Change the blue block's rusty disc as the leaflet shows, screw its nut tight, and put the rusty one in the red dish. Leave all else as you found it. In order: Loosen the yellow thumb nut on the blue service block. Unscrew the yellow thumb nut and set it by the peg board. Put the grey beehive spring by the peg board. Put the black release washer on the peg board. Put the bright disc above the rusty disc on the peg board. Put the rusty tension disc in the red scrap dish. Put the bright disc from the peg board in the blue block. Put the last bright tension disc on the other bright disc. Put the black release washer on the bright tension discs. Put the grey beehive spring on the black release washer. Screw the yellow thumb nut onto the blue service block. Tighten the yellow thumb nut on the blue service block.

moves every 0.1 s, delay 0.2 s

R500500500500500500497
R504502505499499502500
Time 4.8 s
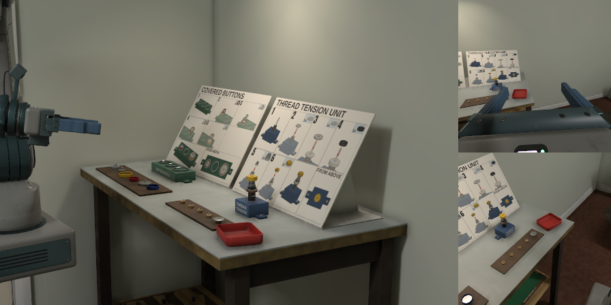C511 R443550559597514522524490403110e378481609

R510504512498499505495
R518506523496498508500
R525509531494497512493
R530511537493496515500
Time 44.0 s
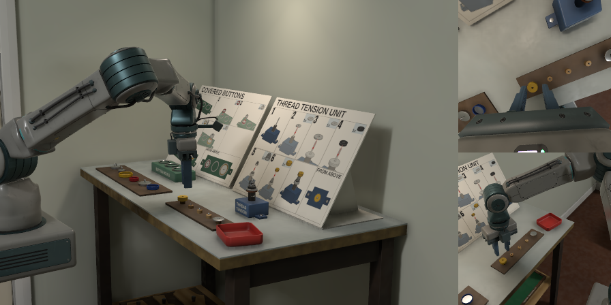C511 R479605669505600501517500401032e453527585

R547476482502506485500e488490491
R548480481502506486500e492494493
R546489482501505490500e498501495
R542498484e505509497
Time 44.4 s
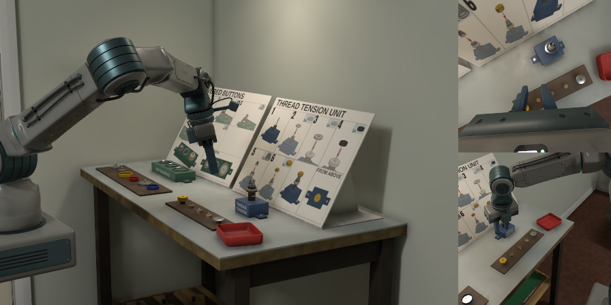C511 R501593660528596502507500400027e448522580

R534504487e508512499
R523505491e507510499
R512503496500500499500
hold
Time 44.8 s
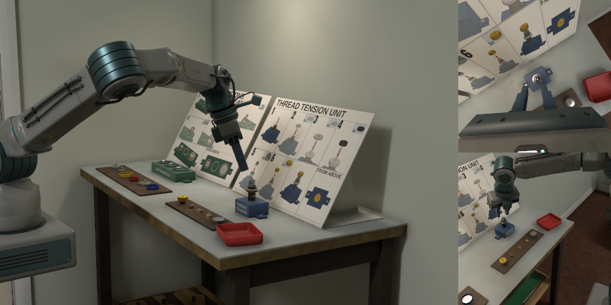C511 R517593654533594502504501400027e450526579

hold
R500501500
R501506500
R503512500
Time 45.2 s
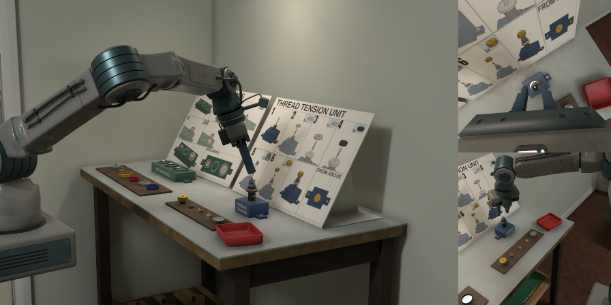C511 R519593653534594502504501400027e451527579

R503515500
R502514500
R501512500
R500509501
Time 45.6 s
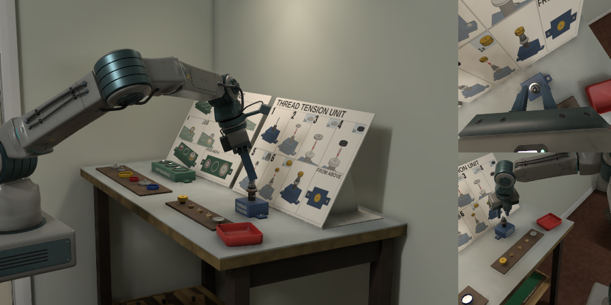C511 R520598653534594502504501400027e452529580

R500506501
R500503500
hold
R500500500500500500497
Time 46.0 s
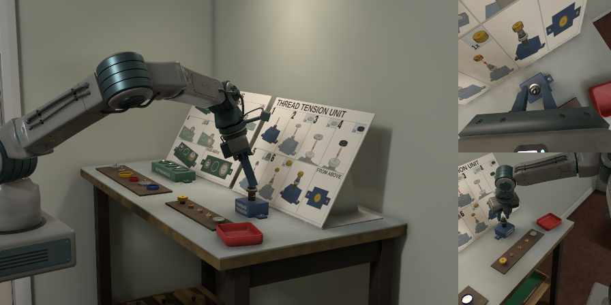C511 R521602653534594502504501400027e453530580

hold
R500500500500500500497
hold
R499500500500500500497
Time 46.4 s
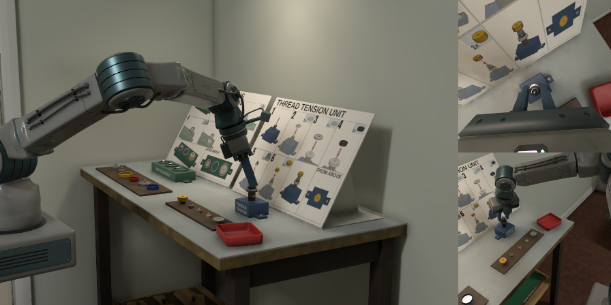C511 R521602653534594502504501400021e453530580

hold
R500500500500500500497
hold
hold
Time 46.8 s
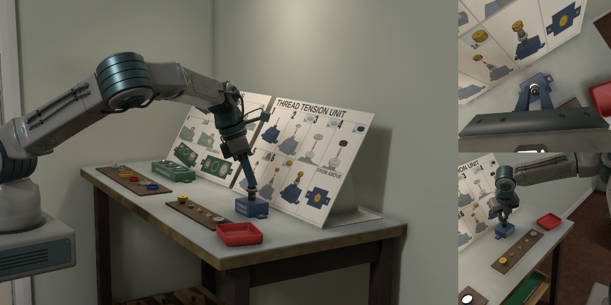C511 R520602653534594502504501400018e453530580

hold
R500492500
R500484500e497496499
R499479500e496495499
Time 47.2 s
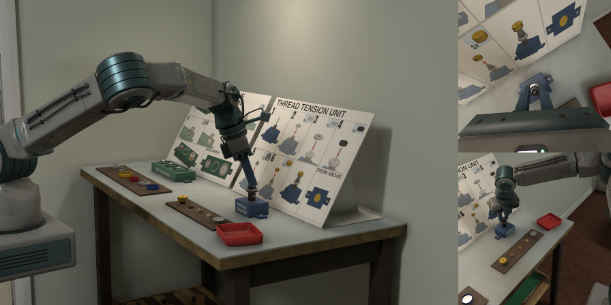C511 R520601653534594502504501400018e453530580

R497479500
R490482501500499500500
R479487503500498500500
R467497504500496501500
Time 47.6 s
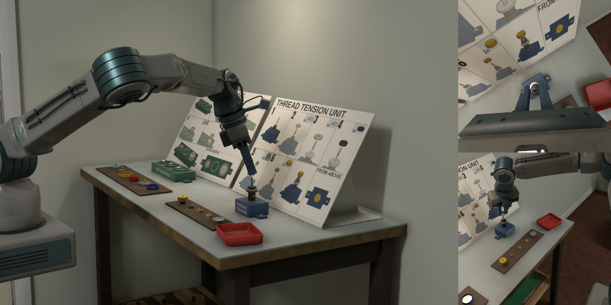C511 R519592653534594502505501400018e450526579

R458507506500495501500e488492490
R456518505500495501500e491496490
R457525505500495501500e494498492
R458528506500495501500e497500495
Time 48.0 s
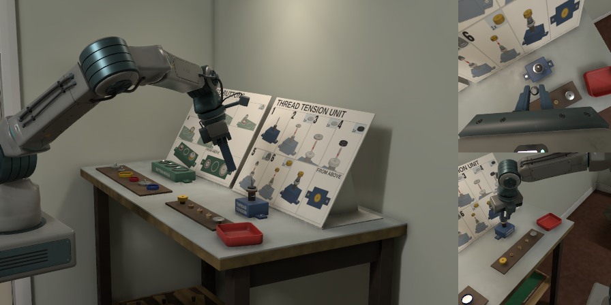C511 R502594655533594504511501401018e445522575

R458529506499495501500e499501497
R462527505500496501500
R467523504
R476517503
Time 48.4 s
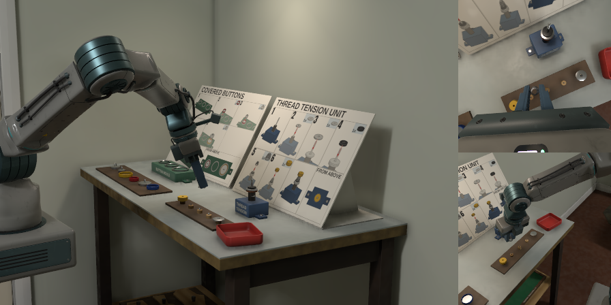C511 R487605658532594506517500401018e444522574

R484511503
R492506501
hold
hold
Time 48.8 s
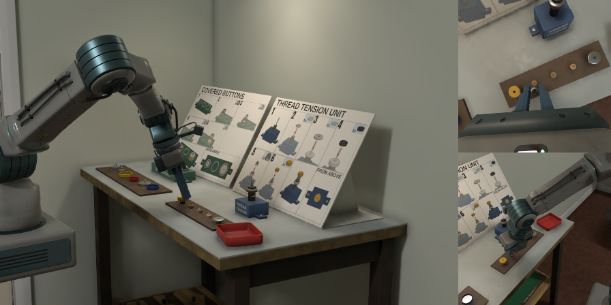C511 R478612659532595506518501402018e444522575

hold
R502500500
R504501501
R505502501
R505502501
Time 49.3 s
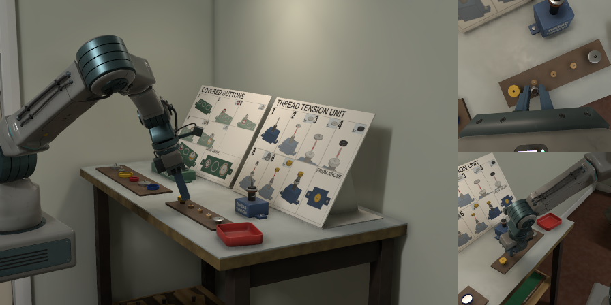C511 R478612659532595506518501402018e445522575

R505501501
R505502502
R505502502
R504503501
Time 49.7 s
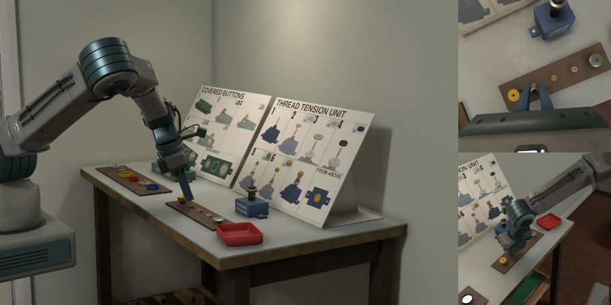C511 R481613659532595506518501402018e446523576

R503504500
R501505500
R500506500e504506500
R500506500
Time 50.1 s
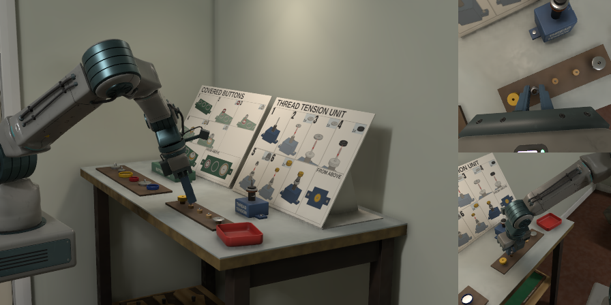C511 R482614660532595506518501402018e447524576

R500504500
R500500500
hold
hold
hold
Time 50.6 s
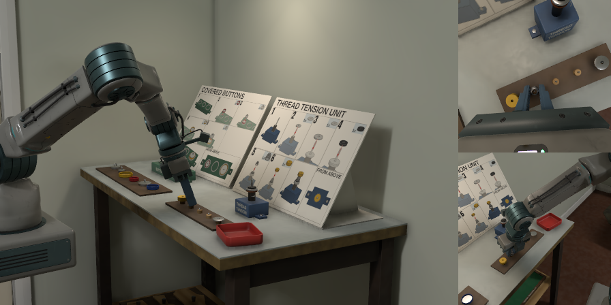C511 R482616660532595506518501402018e448526576

hold
hold
R500500500500500500509
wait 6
R500494500
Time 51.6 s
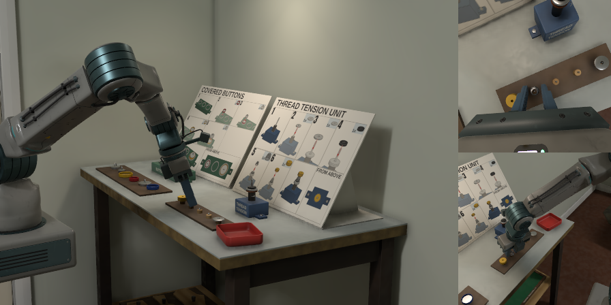C511 R482616660532595506518501402027e448526576

R500485500
R506476499
R515471497499502500500
R527469495499505499500e495494499
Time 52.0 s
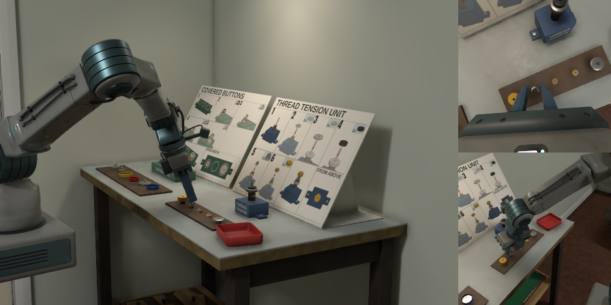C511 R482612660532595507518501402027e447524576

R538469494500506499503
R545470493500507499500
R547473492500507499500
R546482493500506499500
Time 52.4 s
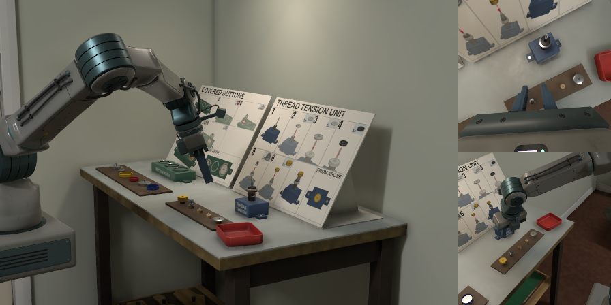C511 R495599657533594504511500401030e444521576

R546494492e514513507
R538502494e514516505
R526505495e510512503
R513503498e505506502
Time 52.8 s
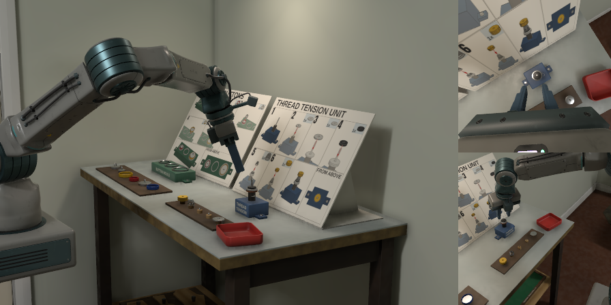C511 R516593654533594502504500400030e449525579

R506501499e502502501
hold
hold
R499501500
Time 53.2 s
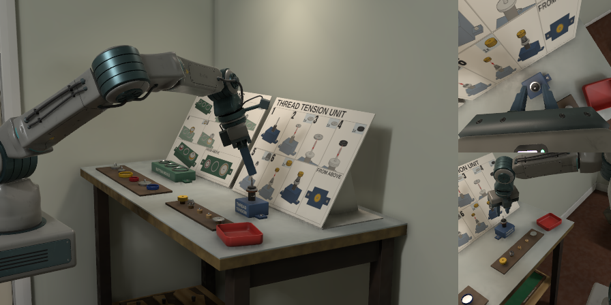C511 R520594653534594501505500400030e451527580

R501506500
R502512500
R503516500
R502515500
R501512501
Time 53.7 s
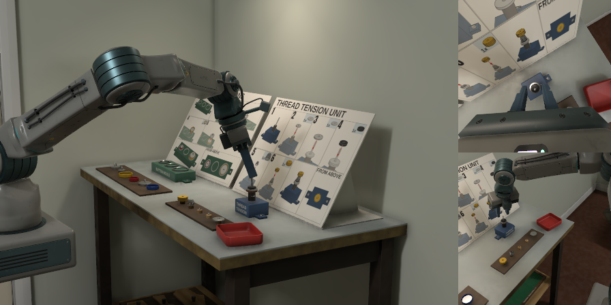C511 R520597653534594501505500400030e452528580

R500510501e504507499
R500507500
R500504499
hold
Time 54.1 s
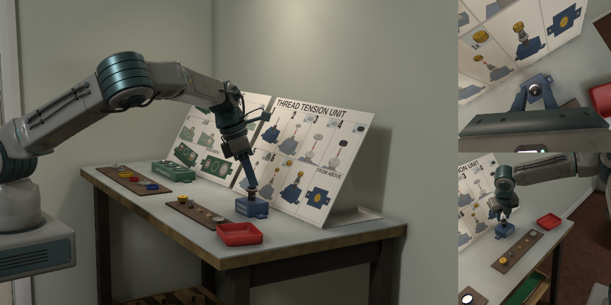C511 R521602653534594502505500400030e454531580

hold
R500500500500500500497
hold
R500499500500500500497
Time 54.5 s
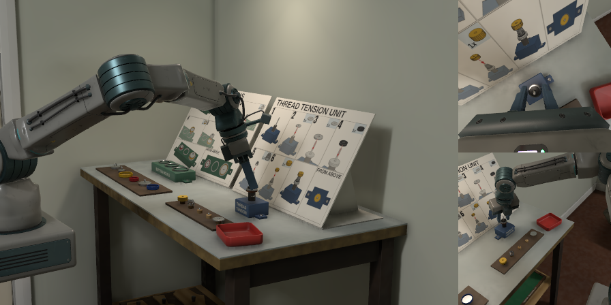C511 R521603653534594501505500400030e454531580

hold
R500500500500500500497
hold
R500500500500500500497
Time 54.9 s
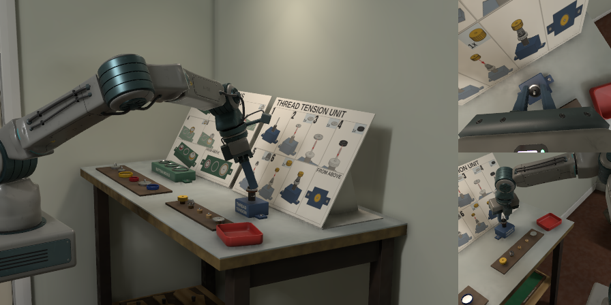C511 R521603653534594501505500400024e453531580

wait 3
R500493500
R500485500
R500479500
R499478500
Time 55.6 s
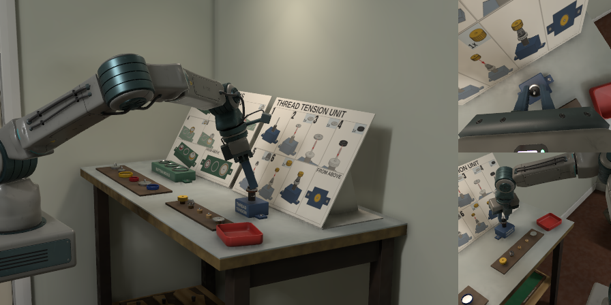C511 R521601653534594501505500400021e453529580

R495479500
R487483498e491491495
R475491496499499500500e487490489
R464501495e484489486
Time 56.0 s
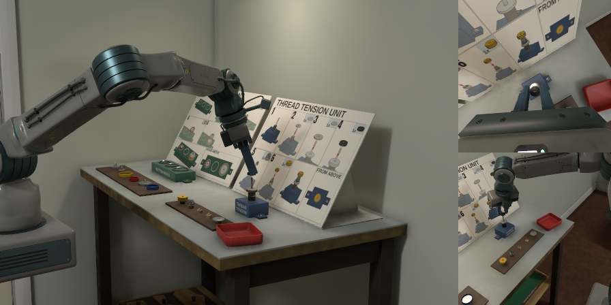C511 R520593653534594502505500400021e450526580

R460514496500499501500
R460525495
R462531495500499501500
R462532495500498501500e494502489
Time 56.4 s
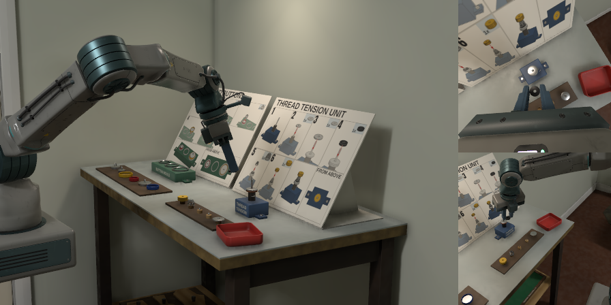C511 R507593651534594501506499400021e444522575

R465529496e496503491
R470525496e497502494
R478518497e498501497
R485511498e500501498
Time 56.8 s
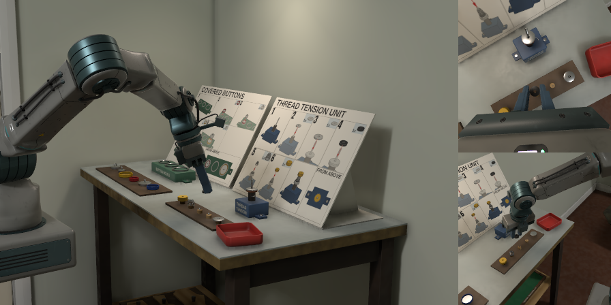C511 R491606649533594502508500400021e441522571

R493505499e500500499
hold
hold
hold
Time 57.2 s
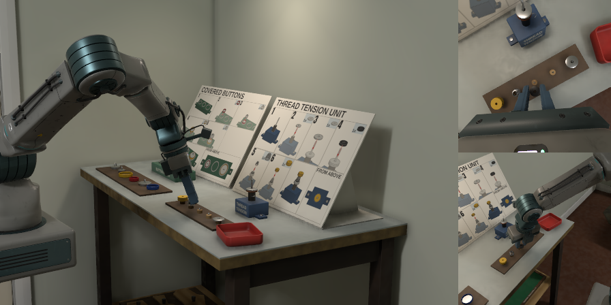C511 R484612648533594502508500400021e441522570

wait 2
R502501500
R504502501
R505502501
R505502500
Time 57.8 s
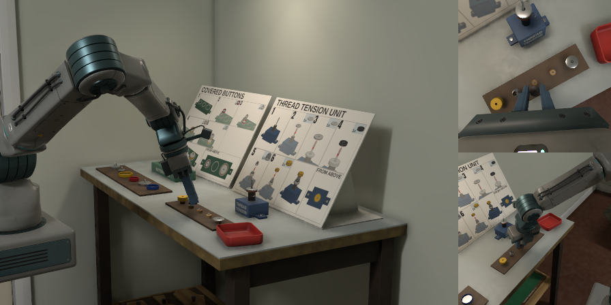C511 R484612648533594502508500400021e441522570

R506502500
R506502501
R505503501
R503504500
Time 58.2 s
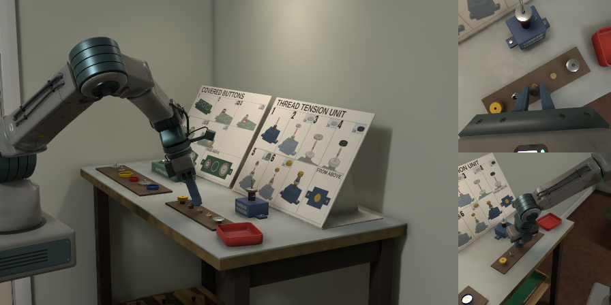C511 R486613649533594502508500400021e442523570

R501505500
R500505500
R500505500
R500505500
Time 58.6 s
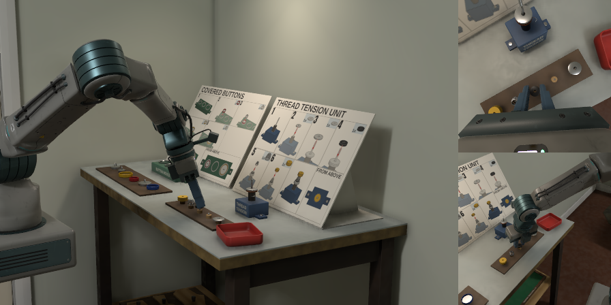C511 R488615649533594502508500400021e444524571

hold
R500500500
hold
hold
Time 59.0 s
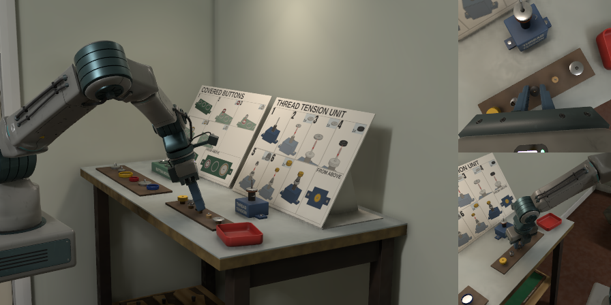C511 R488616649533594502508500400021e444524571

hold
hold
hold
R500500500500500500509
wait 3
R500499500
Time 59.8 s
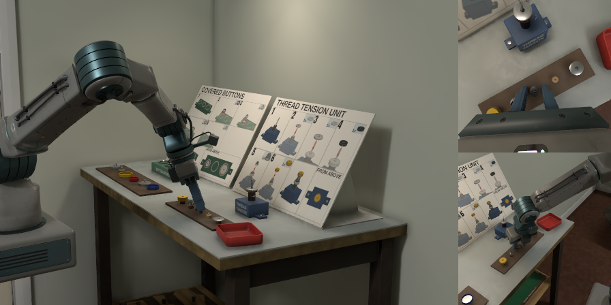C511 R488616649533594502508500400030e444525571

R500492500
R501483500
R505476501
R512472502500501500503
R523468503e498496502
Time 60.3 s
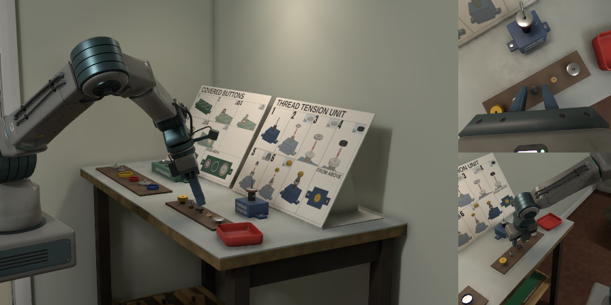C511 R488611649533594502508499400030e442523571

R532466504500502499503e503499505
R538469505e508501509
R542474506500502499500e512503513
R542486506e516509514
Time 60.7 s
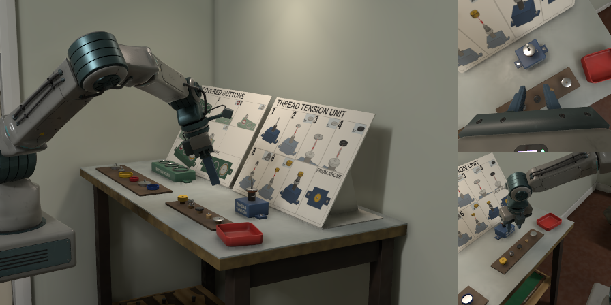C511 R501596650533594502505500400036e442520573

R539498506
R530504504
R520504503
R510502501
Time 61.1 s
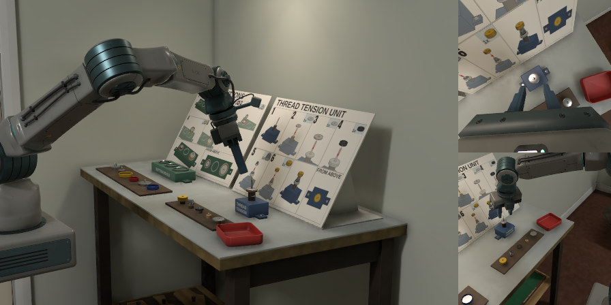C511 R516593653533594501504500400036e448524578

hold
hold
hold
R501508500
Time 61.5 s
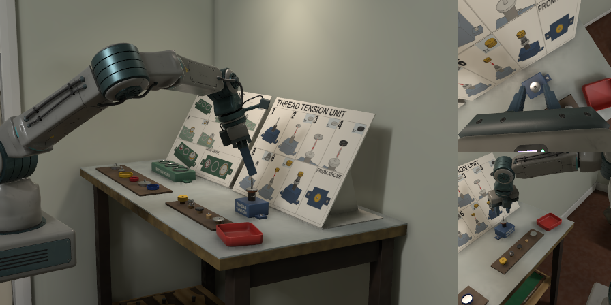C511 R520594653534594501504500400036e450526581

R502515500
R503518500
R502516500e505510498
R501515500
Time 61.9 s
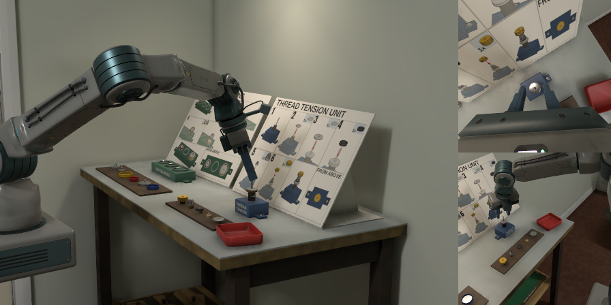C511 R520598653534594501504500400036e451527581

R501512500
R500507500
R500503500
hold
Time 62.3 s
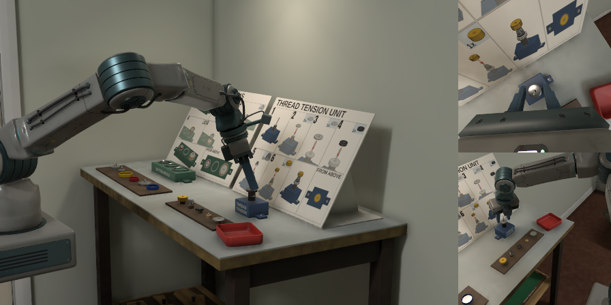C511 R521604653534594501504500400036e453530581

hold
R500500500501500500497
hold
R499500500500500500497
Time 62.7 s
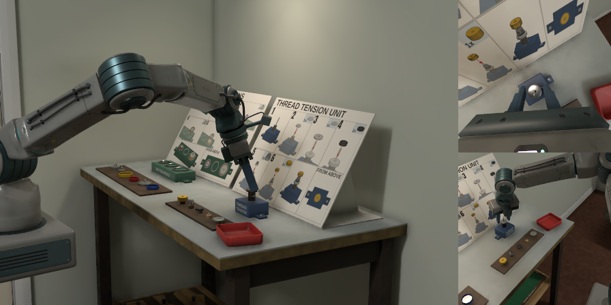C511 R521604653534594501504500400034e453530581

hold
R500500500500500500497
hold
R500500500500500500497
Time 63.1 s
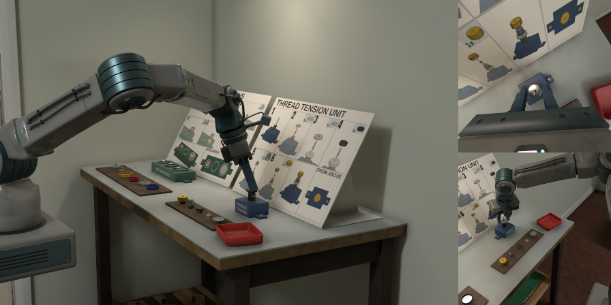C511 R521604653534594502504500400029e453531580

R500500500
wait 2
R500492500
R500484500
R500479500
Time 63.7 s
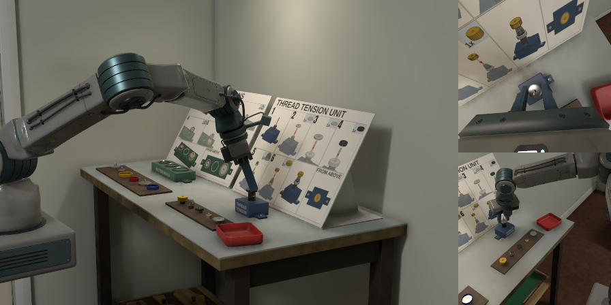C511 R521604653534594502504500400028e453531580

R500478500
R497478498e494492498
R492480496e492492495
R482487491500501500500e487489489
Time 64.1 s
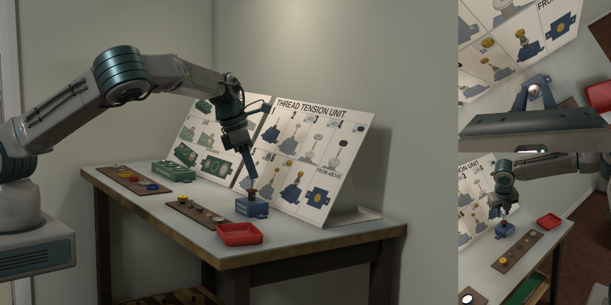C511 R521595653534594502504500400028e451527581

R471497486500502500500e481488483
R465511483500503501500e480490480
R464523482500503501500e483494481
R465531483500503501500e486498482
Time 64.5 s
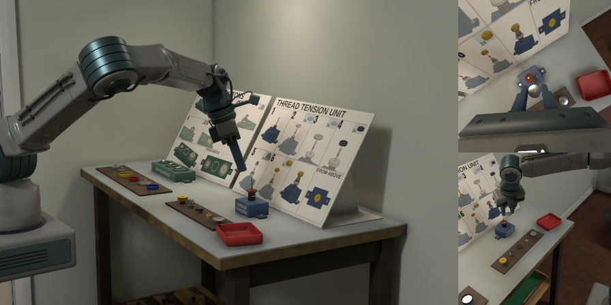C511 R510592647534594501501500400028e443521574

R466534484500503501500e489501485
R469531486
R473526488500501501500
R480519490
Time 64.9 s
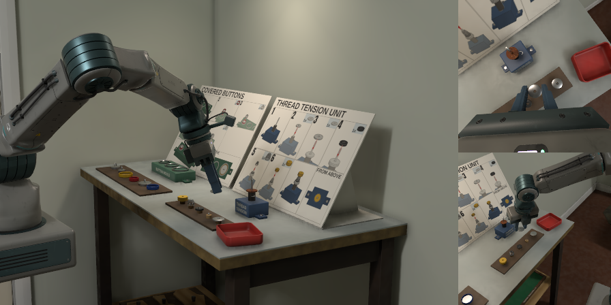C511 R497605641533594500498500400028e439521568

R487512493
R494506497
hold
hold
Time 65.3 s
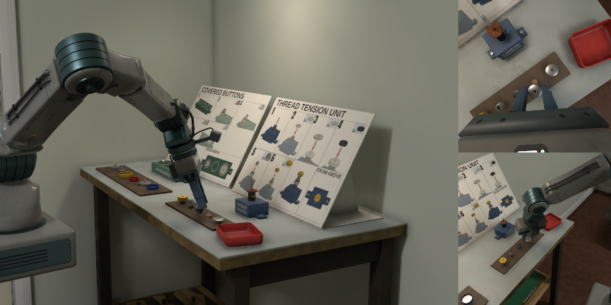C511 R489612637533594499497500400028e436521565

hold
hold
R502500500
R504501500
R506502500
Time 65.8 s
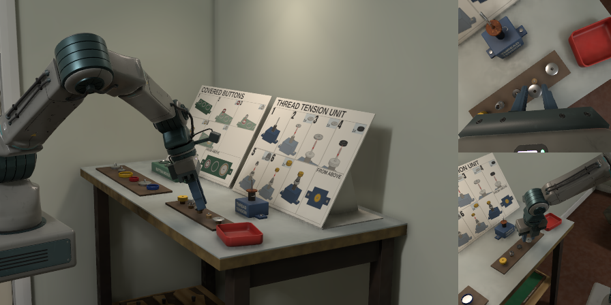C511 R489612638533595499497500400028e436521565

R506502500
R506501499
R505501499e503505499
R505502500
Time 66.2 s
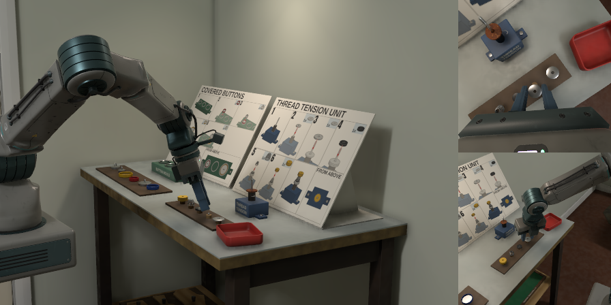C511 R492613638532595499497500400028e437522565

R505503500
R503504500
R502504500
R501505501
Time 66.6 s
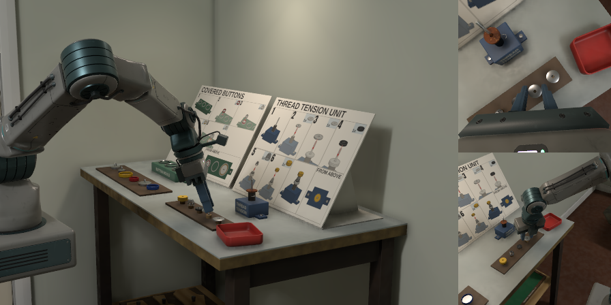C511 R494614637532595499497500400028e439524565

R501506500
R500505500
hold
hold
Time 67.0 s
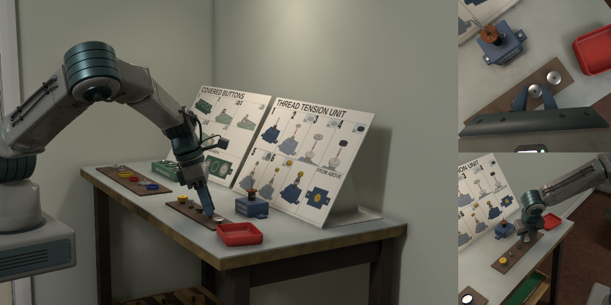C511 R494616637532595499497500400028e440525566

R500501500500500500508
hold
hold
hold
R500496500
